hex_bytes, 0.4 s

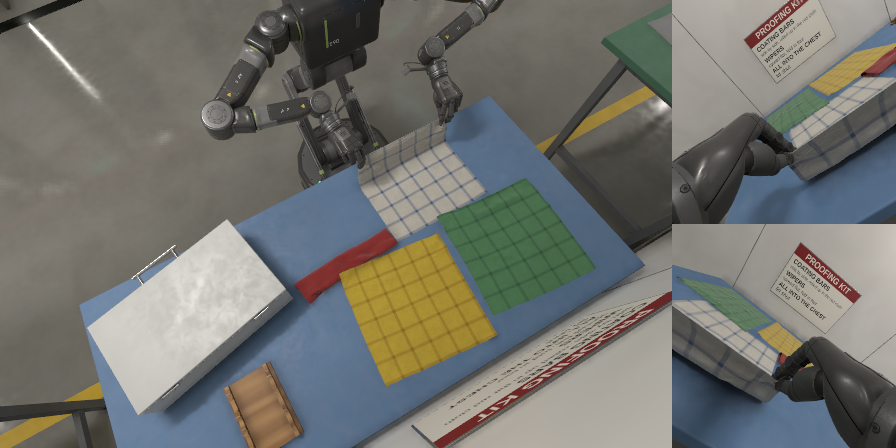R 12 1063 647, 29 89 -34, 51 -45 -74, 0, tips 14 40 125, 25 46 124, 6 50 127, -10 43 56, -22 42 51. L 294 1062 801, 13 89 -43, -34 45 83, 0, tips 16 -43 125, 27 -49 125, 6 -47 125, -10 -43 56, -22 -42 51. Base. Camera 2019, -6 92 38, 100 6 0

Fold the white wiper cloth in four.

7E19CE7D7990803814FFF8008008008008008008008008008008008008008008007D96357E26658177E7FFF800800800800800800800800800800800800800800800800800800
